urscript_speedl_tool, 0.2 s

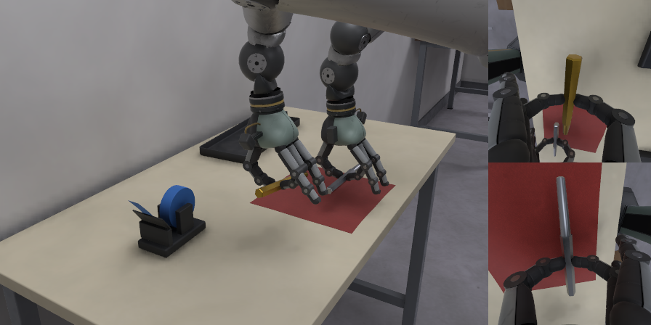R 211 456 977, 10 99 -6, 81 -12 -57, 7, tips 0 -15 129, 23 78 145, 0 10 131, -23 77 145. L 54 397 816, 12 99 -8, -82 14 55, 11, tips 0 14 129, 23 -87 141, 0 -14 130, -23 -78 145. Base. Camera 510, -1 39 92, 100 2 0

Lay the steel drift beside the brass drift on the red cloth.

speedl(in_tool([0.003, -0.013, 0.116, -0.02, -0.01, 0.01]), a=5) # right
rq_move(255) # right
set_thumb([0.000, 0.000, 0.000]) # right
set_index([0.000, 0.000, 0.000]) # right
set_middle([0.000, 0.000, 0.000]) # right
set_ring([0.000, 0.000, 0.000]) # right
speedl(in_tool([0.000, 0.000, 0.000, 0.00, 0.00, 0.00]), a=5) # left
rq_move(255) # left
set_thumb([0.000, 0.000, 0.000]) # left
set_index([0.000, 0.000, 0.000]) # left
set_middle([0.000, 0.000, 0.000]) # left
set_ring([0.000, 0.000, 0.000]) # left
set_base([0.000, 0.000, 0.00])
